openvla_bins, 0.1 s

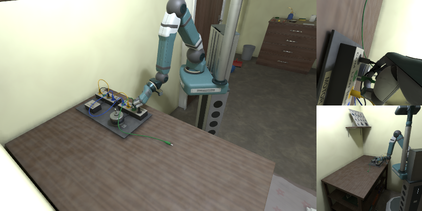R -149 0 986, -84 45 32, -5 52 -85, 2, tips 18 33 107, 18 55 110, 7 45 65. Base. Camera 667, -2 -80 -60

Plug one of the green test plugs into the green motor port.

128 129 129 127 128 128 0 128 128 128 128 128 128 128 128 128 128 128 128
